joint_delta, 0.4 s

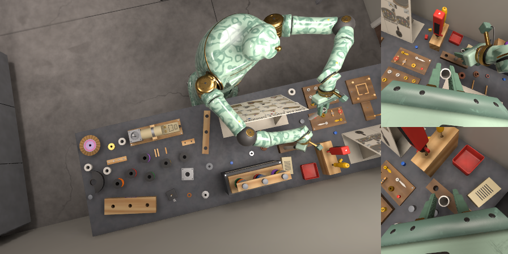R joints 114 12 -110 71 103 -61 -122, 680 -16 130, 49 21 -85, 39 -92 0, 40. L joints 126 39 -94 109 103 -83 -99, 576 108 284, 62 -21 -76, -32 -95 0, 19. Torso joints 260. Base. Camera 274 -532 1405, -8 9 -99, 68 73 1

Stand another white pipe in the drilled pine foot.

R499502502499504500496460 L500500500500500500500481 B500500500
